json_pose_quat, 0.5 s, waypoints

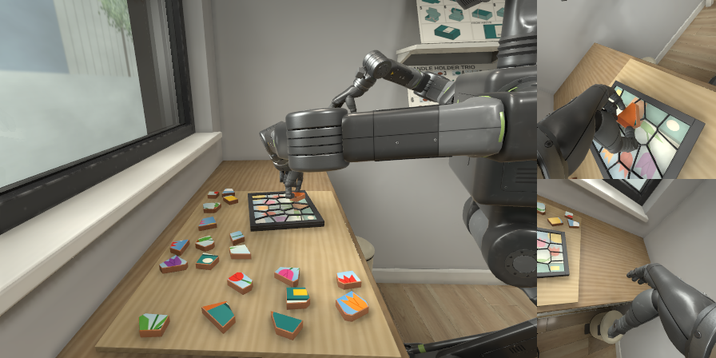R 394 -337 255, -1 0 -100, 97 -26 -1, 96, tips 15 -12 123, 21 106 124, 4 106 125, -13 107 122, -28 104 102. L 488 -49 69, 0 1 -100, 4 100 1, 22, tips 17 -21 107, 17 -71 108, 7 -45 63, -10 -43 56, -22 -42 51. Base. Camera 254 754 395, 35 -88 -31, -93 -36 -3
{"right": {"position": [0.394, -0.337, 0.255], "rotation": [0.002, -0.794, -0.608, 0.002], "gripper": 0.096, "thumb": [0.015, -0.012, 0.123], "index": [0.021, 0.106, 0.124], "middle": [0.004, 0.106, 0.125], "ring": [-0.013, 0.107, 0.122], "little": [-0.028, 0.104, 0.102]}, "left": {"position": [0.488, -0.049, 0.069], "rotation": [0.000, 0.020, 1.000, 0.004], "gripper": 0.022, "thumb": [0.017, -0.021, 0.107], "index": [0.017, -0.071, 0.108], "middle": [0.007, -0.045, 0.063], "ring": [-0.010, -0.043, 0.056], "little": [-0.022, -0.042, 0.051]}, "base": [0.000, 0.000, 0.000]}

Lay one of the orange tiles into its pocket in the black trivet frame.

{"right": {"position": [0.394, -0.337, 0.256]}, "left": {"position": [0.482, -0.075, 0.053], "rotation": [0.001, 0.055, 0.999, -0.001], "gripper": 0.007, "thumb": [0.016, -0.025, 0.105], "index": [0.018, -0.065, 0.106], "ring": [-0.010, -0.044, 0.055], "little": [-0.021, -0.041, 0.051]}}
